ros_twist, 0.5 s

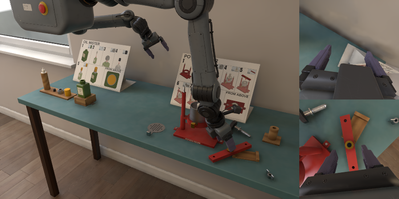R 149 -707 932, 37 -27 -89, -59 -81 0, 65. L 576 -156 1115, 49 -33 -81, 26 -83 50, 94. Base. Camera -709 -900 1549, 75 48 -45, 53 -85 -2

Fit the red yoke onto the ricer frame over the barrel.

right_twist: {linear: {x: 0.012, y: -0.010, z: -0.031}, angular: {x: -0.01, y: 0.01, z: -0.02}}
right_gripper: {position: 0.065}
left_twist: {linear: {x: 0.000, y: 0.000, z: 0.000}, angular: {x: 0.00, y: 0.00, z: 0.00}}
left_gripper: {position: 0.094}
cmd_vel: {linear: {x: 0.000, y: 0.000}, angular: {z: 0.000}}
